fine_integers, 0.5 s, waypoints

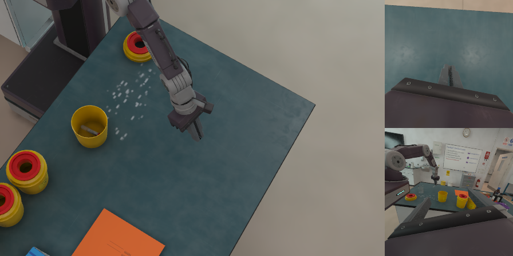R 404 -63 326, 0 100 -10, 93 4 36, 110. L 222 732 88, 4 36 -93, 98 -19 -3, 7. Camera 863 962 1710, -37 -14 -92, -51 86 7
40417,-6281,32605,-10648,-15629,-14149,11000,22206,73194,8841,-22072,-18096,-3816,693

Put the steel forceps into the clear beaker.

40466,-6211,32592,-10645,-15631,-14154,11000,18971,70923,16460,-15504,-20855,-1897,0
